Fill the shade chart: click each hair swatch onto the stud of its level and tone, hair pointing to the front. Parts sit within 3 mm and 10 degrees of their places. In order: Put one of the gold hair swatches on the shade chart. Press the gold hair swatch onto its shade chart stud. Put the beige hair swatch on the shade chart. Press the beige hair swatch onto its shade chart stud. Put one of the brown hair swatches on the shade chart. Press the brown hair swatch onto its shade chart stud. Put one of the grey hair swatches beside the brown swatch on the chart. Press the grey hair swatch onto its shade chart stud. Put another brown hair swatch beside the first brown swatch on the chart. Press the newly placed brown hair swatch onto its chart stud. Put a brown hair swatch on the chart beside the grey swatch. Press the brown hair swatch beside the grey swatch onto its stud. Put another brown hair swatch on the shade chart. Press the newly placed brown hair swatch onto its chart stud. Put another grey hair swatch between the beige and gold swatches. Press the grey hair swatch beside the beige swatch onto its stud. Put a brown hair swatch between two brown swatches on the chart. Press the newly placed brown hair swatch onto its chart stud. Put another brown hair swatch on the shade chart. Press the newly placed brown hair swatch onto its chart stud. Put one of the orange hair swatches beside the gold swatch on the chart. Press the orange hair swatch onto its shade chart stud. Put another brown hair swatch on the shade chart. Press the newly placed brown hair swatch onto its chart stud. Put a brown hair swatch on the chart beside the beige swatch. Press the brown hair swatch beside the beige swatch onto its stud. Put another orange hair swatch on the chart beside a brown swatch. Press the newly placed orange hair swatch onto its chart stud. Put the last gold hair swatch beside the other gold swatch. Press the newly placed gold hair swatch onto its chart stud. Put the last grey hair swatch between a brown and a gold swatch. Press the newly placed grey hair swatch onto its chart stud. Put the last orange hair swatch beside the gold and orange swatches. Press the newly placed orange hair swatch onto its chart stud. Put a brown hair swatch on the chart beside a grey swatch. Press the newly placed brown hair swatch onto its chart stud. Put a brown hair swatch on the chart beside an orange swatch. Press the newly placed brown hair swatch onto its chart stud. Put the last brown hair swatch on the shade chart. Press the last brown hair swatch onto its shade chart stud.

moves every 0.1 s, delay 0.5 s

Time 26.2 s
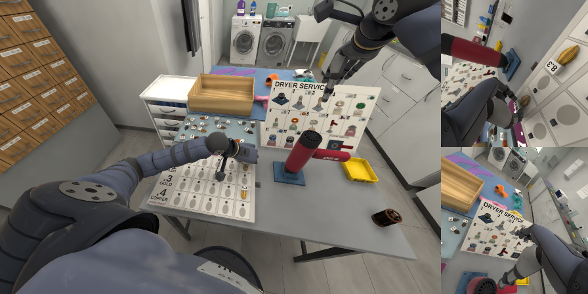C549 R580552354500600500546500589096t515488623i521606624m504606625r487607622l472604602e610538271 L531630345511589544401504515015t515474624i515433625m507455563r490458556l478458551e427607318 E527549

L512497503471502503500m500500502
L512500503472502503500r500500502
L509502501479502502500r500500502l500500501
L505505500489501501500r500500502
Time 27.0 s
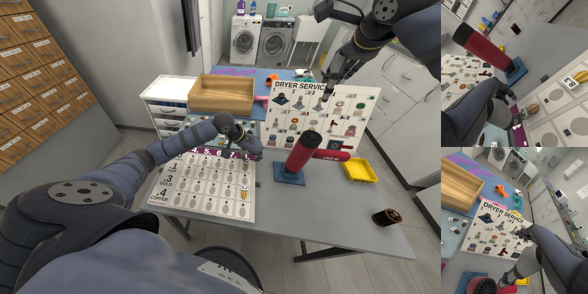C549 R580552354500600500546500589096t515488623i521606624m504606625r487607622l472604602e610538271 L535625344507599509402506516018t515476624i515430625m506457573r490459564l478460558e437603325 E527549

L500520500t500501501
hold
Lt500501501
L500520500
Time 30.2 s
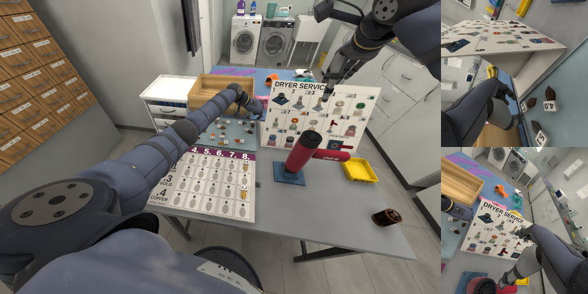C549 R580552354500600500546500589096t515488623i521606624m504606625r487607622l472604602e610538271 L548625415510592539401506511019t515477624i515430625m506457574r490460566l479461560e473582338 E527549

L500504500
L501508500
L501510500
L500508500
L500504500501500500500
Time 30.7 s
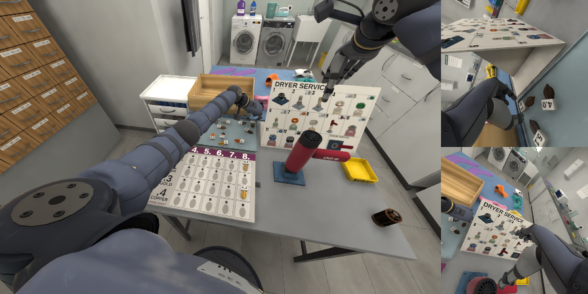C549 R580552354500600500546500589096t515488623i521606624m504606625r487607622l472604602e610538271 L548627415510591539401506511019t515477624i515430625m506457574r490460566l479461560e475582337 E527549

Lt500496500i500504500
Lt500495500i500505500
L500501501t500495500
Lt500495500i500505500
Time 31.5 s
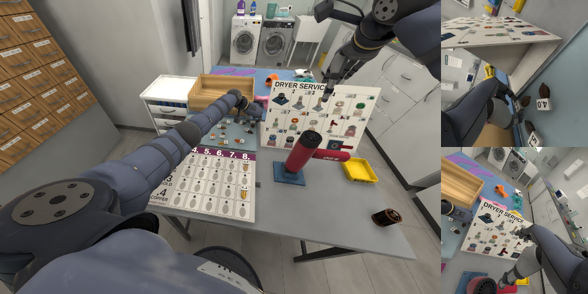C549 R580552354500600500546500589096t515488623i521606624m504606625r487607622l472604602e610538271 L549631415510591540401506511016t515475624i515431626m506457574r490460566l479461560e476583337 E527549

Lt501488497i501511496l501500497
L500499500m500500497r500500497
L500494499m500500497r500500497l501500497
L498488498i502509498m500500497
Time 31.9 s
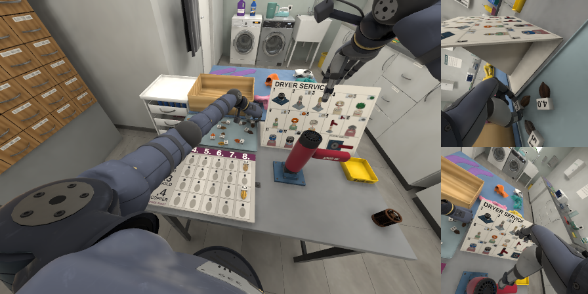C549 R580552354500600500546500589096t515488623i521606624m504606625r487607622l472604602e610538271 L549631416510591540401506511011t515471625i515435626m506457574r490460566l479461560e476583337 E527549

L494482495m500500497r500500497l500500498
L488479489m500500497r500500497l500500498
L478483479
L468490468499501500500i501511497m500500497r499499497l500499498
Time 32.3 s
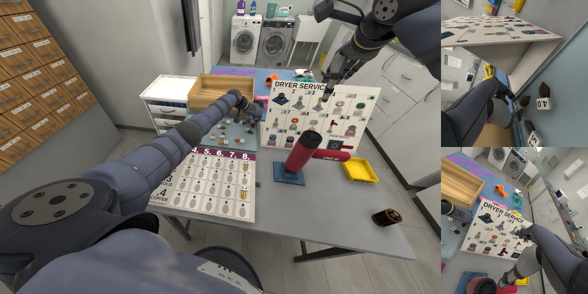C549 R580552354500600500546500589096t515488623i521606624m504606625r487607622l472604602e610538271 L549631416510591540401506511009t515471624i515437625m506456571r490460563l479461557e476583337 E527549

L460496459
L455499454500501500500m500500497l500499498e434518484
L453500452500502500500
L453500452499502500500m500499498r500499499l500499499
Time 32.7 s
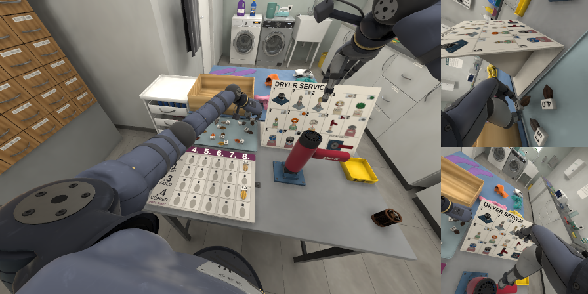C549 R580552354500600500546500589096t515488623i521606624m504606625r487607622l472604602e610538271 L546624413510591540401506511009t515470624i516436625m506456568r491460560l479461554e469585338 E527549

L453500452
L453500452499501500500
L453500453r500499499l500499499
L453501454499501500500
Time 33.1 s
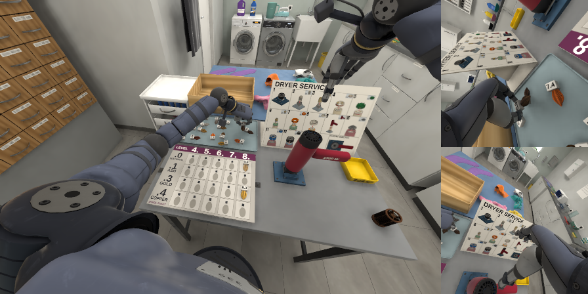C549 R580552354500600500546500589096t515488623i521606624m504606625r487607622l472604602e610538271 L530622396510591541401506512009t515470624i516436625m506456565r490459557l479460552e443595333 E527549

L458501458
L464503464499501500500
L475507475
L485510485500501500500
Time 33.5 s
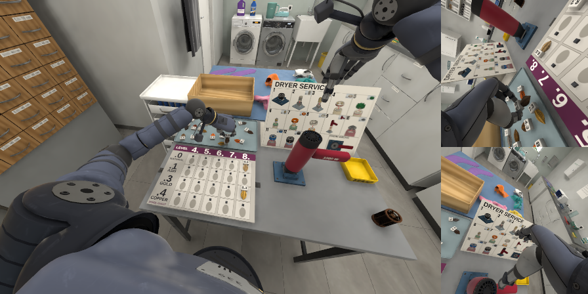C549 R580552354500600500546500589096t515488623i521606624m504606625r487607622l472604602e610538271 L512621378511591540401506514009t515470624i516436625m506455563r490458557l478459551e415595321 E527549

L493510493
L497509498
hold
hold
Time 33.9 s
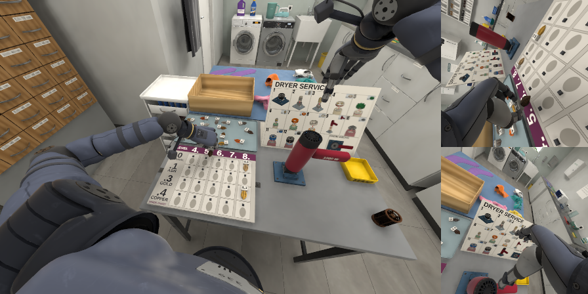C549 R580552354500600500546500589096t515488623i521606624m504606625r487607622l472604602e610538271 L493622358512591540401506515010t515470624i516436625m506455563r490458556l478458550e392579308 E527549

hold
L500503500498502501500
L500506501497503500500
L500506501
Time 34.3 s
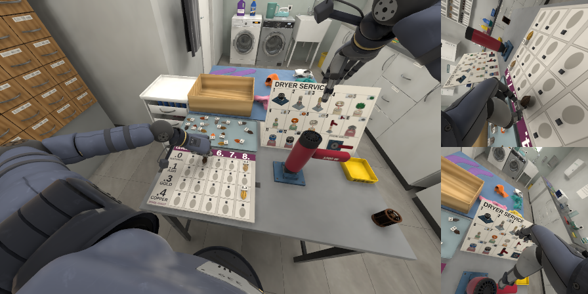C549 R580552354500600500546500589096t515488623i521606624m504606625r487607622l472604602e610538271 L487626352512591540402506516010t515470624i516436625m506455563r490458556l478458550e387572305 E527549

L500506500500501500500t501493498i501508498r500499500
L500505499t500497499i500503499r500499500
L500503500t500501500i500499500r500501500
L500502500t500502500i500498500r500501500
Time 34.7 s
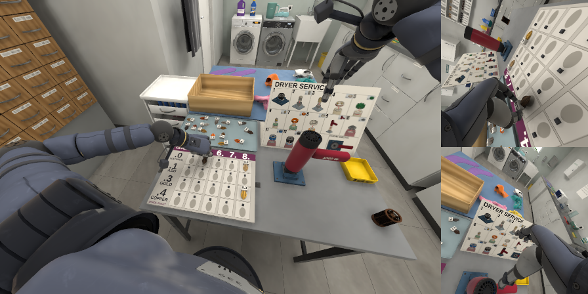C549 R580552354500600500546500589096t515488623i521606624m504606625r487607622l472604602e610538271 L487627352512591539402506517010t515470624i516436625m506455563r490458556l478458550e387573305 E527549

Lt500503500i500497500
L500500500t500504500i500496500
L500498500m500500501
L500493500m500501505r500500503l500501503
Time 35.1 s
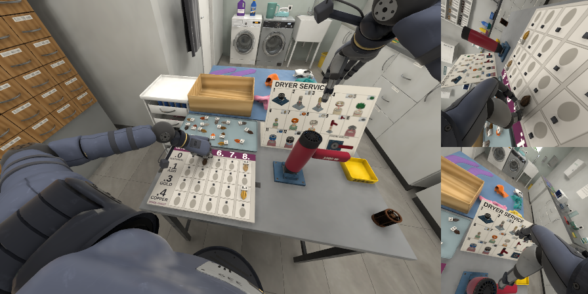C549 R580552354500600500546500589096t515488623i521606624m504606625r487607622l472604602e610538271 L487630352513592537402506520010t515471624i516436625m506455563r490457556l478458550e388575305 E527549

L501489500i500499500m500502507r500501504
L502489500497500500500i500499500m500502508r500502508l501502506
L503490500493500501500t501501500m500500506r500501506l501501503
L508494502484500503500m500500502
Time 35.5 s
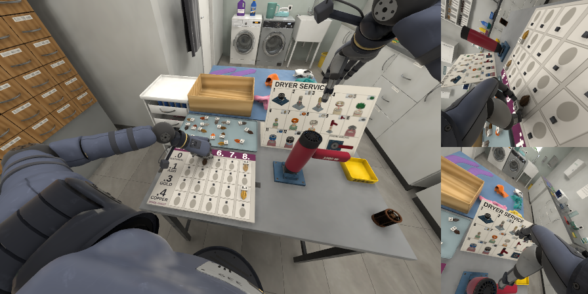C549 R580552354500600500546500589096t515488623i521606624m504606625r487607622l472604602e610538271 L487630352513592537402506520014t515473624i515433625m506455563r490458556l478458550e388575305 E527549

L513498502476500504500m500500502r500500502l500500502
L514500501477500504500m500500502r500500502
L510502501483500503500
L504506500490500502500m500499501l500500502
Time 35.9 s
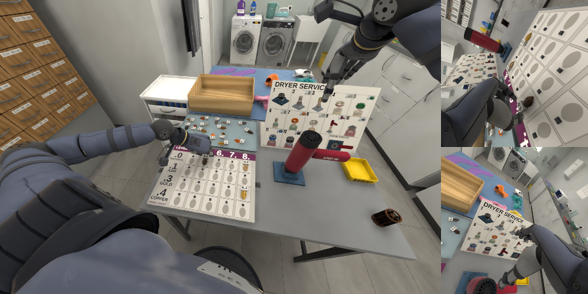C549 R580552354500600500546500589096t515488623i521606624m504606625r487607622l472604602e610538271 L487627352513593535402506519017t515476624i515430625m506457569r490459560l478460554e388574306 E527549

L501508499
L500509499
L500513500t500501501
L500516500t500501501l501501501
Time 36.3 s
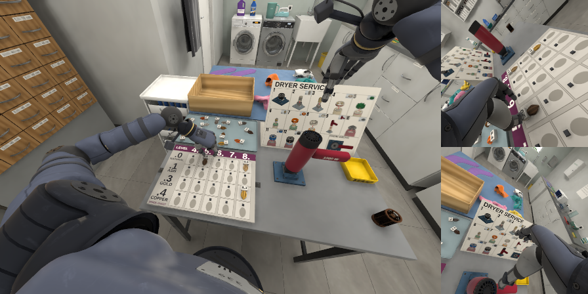C549 R580552354500600500546500589096t515488623i521606624m504606625r487607622l472604602e610538271 L491625352508599507402507517018t515476624i515430625m506457573r490460565l478460557e398585313 E527549

L500517500
Lt499502502
hold
L500517499
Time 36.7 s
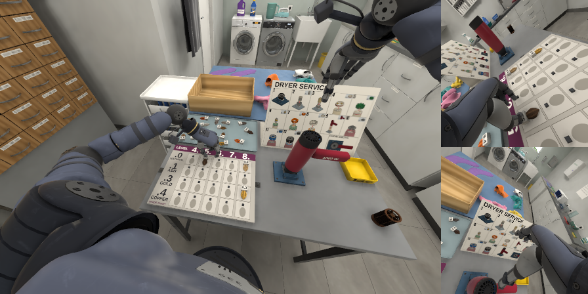C549 R580552354500600500546500589096t515488623i521606624m504606625r487607622l472604602e610538272 L493627352506600499402506517018t515476623i515430625m507457574r490460566l478460559e402588315 E527549

hold
L500517500t499503502
L500512500
L500507500t500504502
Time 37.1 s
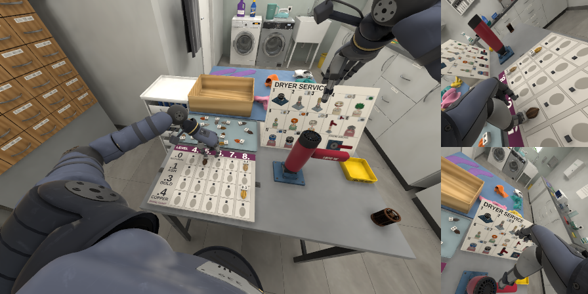C549 R580552354500600500546500589096t515488623i521606624m504606625r487607622l472604602e610538272 L492627353505600499402505516017t515476623i515430625m507457574r490460566l479461560e402589316 E527549

L500502500t500504501
L500498500
L499494500t500504500
L500490501t500502499
L501489507502500499500t500499499
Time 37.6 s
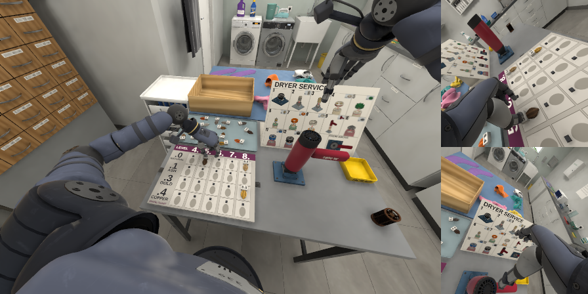C549 R580552354500600500546500589096t515488623i521606624m504606625r487607622l472604602e610538272 L492627352505600499401505517017t515475625i515430625m507457574r490460566l479461560e402588316 E527549

L501490516503500500500t500498499
L502495530505500500500
L504499542508500500500
L505500552510501500500
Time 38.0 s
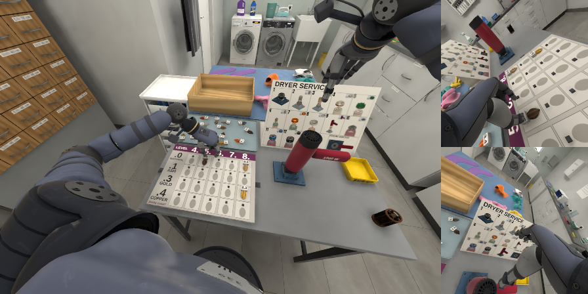C549 R580552354500600500546500589096t515488623i521606624m504606625r487607622l472604602e610538271 L492625351506600498402506517020t515479626i515430625m507457574r490460566l479461560e402588315 E527549

L505500559511501500500
L505500562511500500500
L505500563512500499500
L505501563512501499500
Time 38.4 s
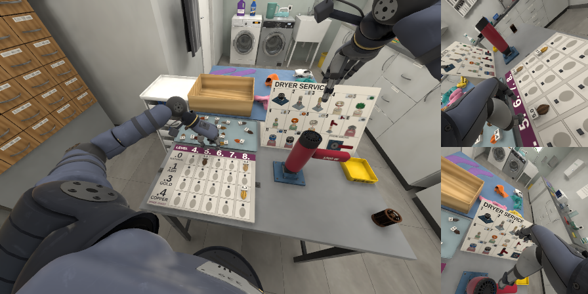C549 R580552354500600500546500589096t515488623i521606624m504606625r487607622l472604602e610538271 L493622359506600503402506517019t515478625i515430625m507457574r490460566l479461560e405588318 E527549

L505501562512501500500
L505502556511501500500
L504504548509500500500
L503508534507500500500
